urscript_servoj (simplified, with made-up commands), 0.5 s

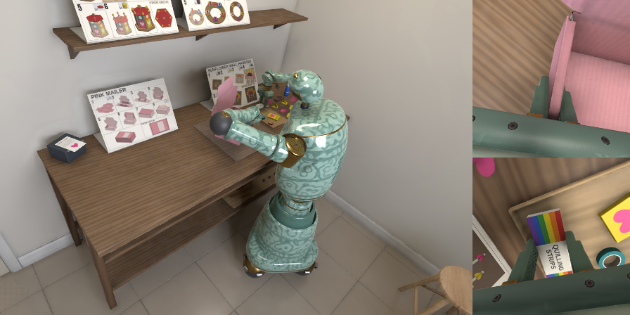R joints 120 87 -114 97 -120 98 -78, 436 -530 843, 0 0 -100, -85 53 0, 39. L joints 125 25 -106 135 -143 100 -97, 449 76 934, 55 0 -84, 0 -100 1, 9. Torso joints 216. Base. Camera 34 1234 1819, 22 -74 -64, -91 -39 13
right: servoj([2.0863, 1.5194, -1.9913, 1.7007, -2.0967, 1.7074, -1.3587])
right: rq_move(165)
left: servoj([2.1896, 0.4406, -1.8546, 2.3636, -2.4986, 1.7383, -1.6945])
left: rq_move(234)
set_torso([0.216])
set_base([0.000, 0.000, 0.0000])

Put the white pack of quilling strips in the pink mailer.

right: servoj([2.1348, 1.5256, -1.9322, 1.7056, -2.1505, 1.8578, -1.4290])
right: rq_move(188)
left: servoj([2.1892, 0.4426, -1.8537, 2.3657, -2.5002, 1.7372, -1.6926])
left: rq_move(255)
set_base([0.000, 0.000, 0.0001])
